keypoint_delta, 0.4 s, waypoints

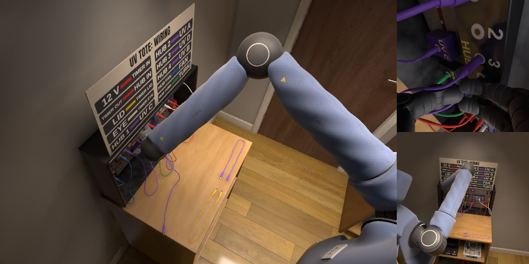R -171 959 694, -29 66 69, -45 -73 51, 0, tips 0 -11 160, 15 4 158, -15 4 161. Base. Camera 1132, 5 79 61, 100 -7 0

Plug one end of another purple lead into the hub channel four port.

R508500491473486502478483502t500505498i500501501m500496498
